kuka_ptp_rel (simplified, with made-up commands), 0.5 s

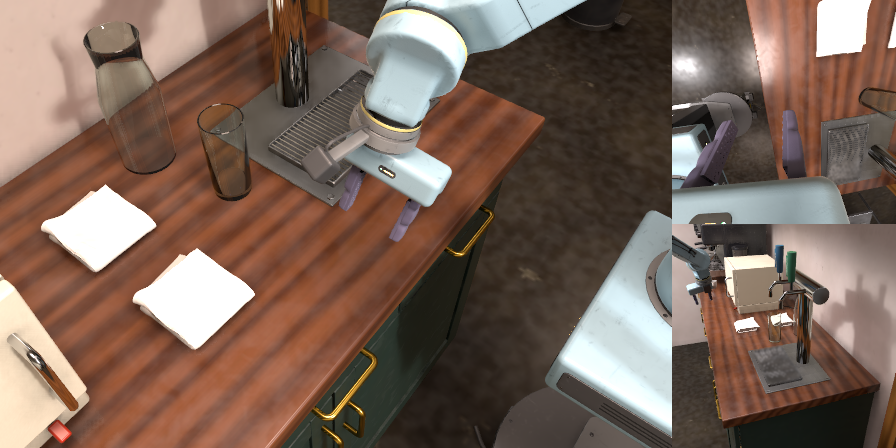R joints -26 16 14 109 -4 45 104, 436 318 1137, 14 30 -94, 98 10 18, 53. Torso joints 580. Base. Camera 175 682 1652, 39 -49 -78, -79 -62 0

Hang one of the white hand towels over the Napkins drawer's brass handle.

PTP_REL {A1 -10.16, A2 15.99, A3 -4.77, A4 -18.16, A5 -6.04, A6 5.07, A7 12.37}
GRIP(48.8)
